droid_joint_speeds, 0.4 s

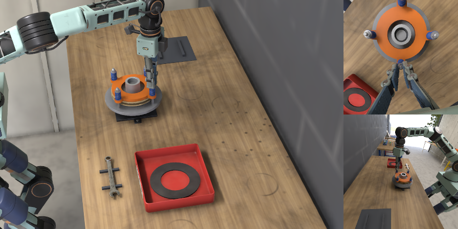R joints 46 55 74 80 -52 83 -124, 584 -57 143, -1 0 -100, 48 88 0, 13. Torso joints 329. Base. Camera 364 -1563 1231, 14 76 -63, 98 -19 -1

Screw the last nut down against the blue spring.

[-0.10, -0.20, -0.32, 0.00, 0.26, -0.16, 1.73, 0.94, 0.003, 0.000, 0.000, 0.000]
